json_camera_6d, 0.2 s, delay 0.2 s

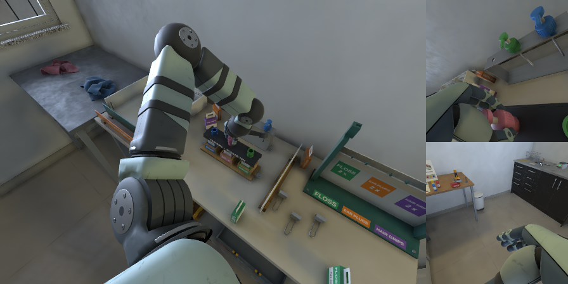R 550 255 33, 68 38 63, -6 89 -46, 81, tips 13 -10 103, 18 89 104, 3 90 105, -11 90 102. L 79 -12 746, -3 65 76, 8 76 -64, 23, tips 13 -20 104, 18 -56 105, 3 -57 105, -10 -52 102. Base. Head 58 50. Camera 1515, 0 -64 -77
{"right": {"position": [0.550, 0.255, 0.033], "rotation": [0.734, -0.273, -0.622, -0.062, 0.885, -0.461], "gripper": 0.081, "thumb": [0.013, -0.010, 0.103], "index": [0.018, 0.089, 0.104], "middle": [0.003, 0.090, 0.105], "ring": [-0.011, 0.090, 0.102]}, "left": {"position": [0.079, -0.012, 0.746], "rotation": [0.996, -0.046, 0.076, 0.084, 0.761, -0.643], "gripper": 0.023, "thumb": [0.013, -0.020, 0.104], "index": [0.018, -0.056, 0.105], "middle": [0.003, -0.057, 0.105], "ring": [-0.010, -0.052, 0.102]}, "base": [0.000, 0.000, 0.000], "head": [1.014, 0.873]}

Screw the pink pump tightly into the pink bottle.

{"right": {"position": [0.550, 0.255, 0.034], "rotation": [0.733, -0.272, -0.623, -0.062, 0.886, -0.460], "gripper": 0.081, "thumb": [0.013, -0.010, 0.103], "index": [0.018, 0.089, 0.104], "middle": [0.003, 0.090, 0.105], "ring": [-0.011, 0.090, 0.102]}, "left": {"position": [0.079, -0.009, 0.746], "rotation": [0.944, 0.268, -0.195, -0.330, 0.716, -0.615], "gripper": 0.009, "thumb": [0.013, -0.040, 0.098], "index": [0.017, -0.045, 0.102], "middle": [0.004, -0.048, 0.102], "ring": [-0.010, -0.052, 0.102]}, "base": [0.000, 0.000, 0.000], "head": [1.013, 0.873]}
